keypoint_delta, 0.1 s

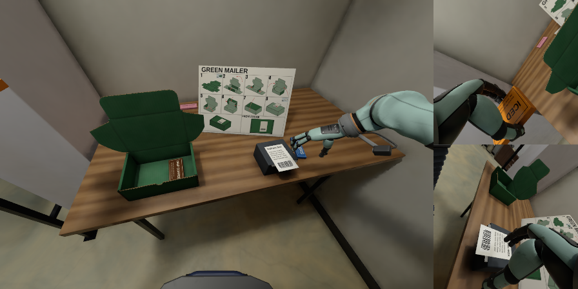R 296 360 304, 3 100 6, -94 0 34, 71, tips 13 -3 105, 18 80 106, 3 81 105. L -432 117 238, -15 99 -2, 15 0 -99, 49, tips 14 -10 104, 17 -71 105, 3 -72 105. Base. Head 0 34. Camera 1279, 0 73 68, 100 0 0

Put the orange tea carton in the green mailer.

R500500500505501499496500502t500500500i500500500m500500500 L501500501497500513501500485t501481497i500513499m500507499 B495478558
